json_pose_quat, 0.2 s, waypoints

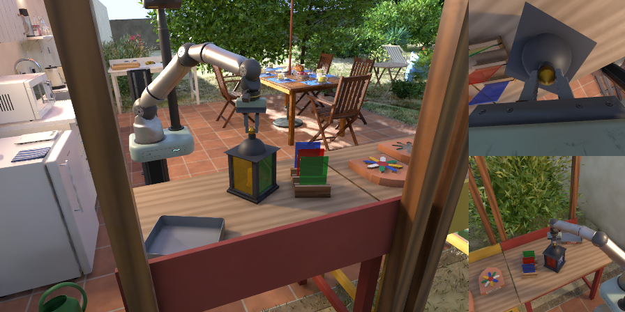R 546 375 271, 0 0 -100, -46 -89 0, 27. Camera 1560 -10 649, -87 27 -41, 31 95 -4
{"arm": {"position": [0.546, 0.375, 0.271], "rotation": [0.000, -0.972, 0.237, 0.000], "gripper": 0.027}}

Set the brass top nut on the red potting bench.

{"arm": {"position": [0.547, 0.376, 0.271], "rotation": [0.000, -1.000, 0.015, 0.000], "gripper": 0.000}}
